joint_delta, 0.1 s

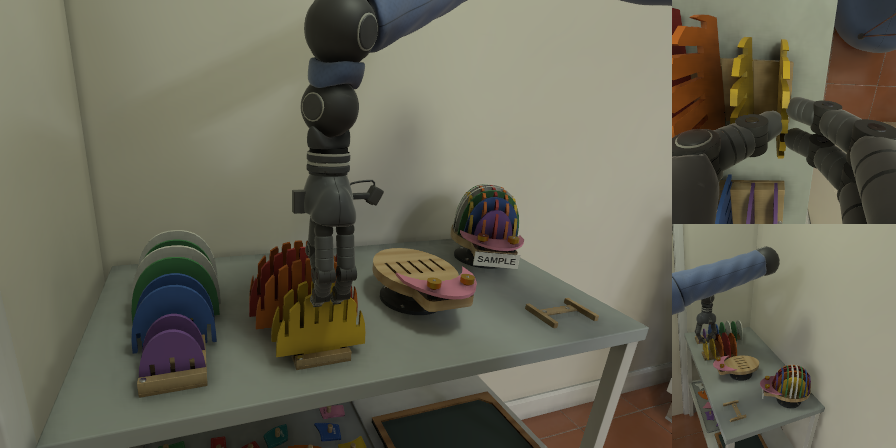R joints 107 17 -116 114 -63 8 35, 632 22 926, -4 2 -100, -86 51 4, 0, tips 0 -11 176, 15 11 178, -15 11 178. Torso joints 717. Camera 266 432 1216, 62 -72 -32, -75 -66 5

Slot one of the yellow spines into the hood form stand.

R503501502502498503500499t500522489i500483492m500484492
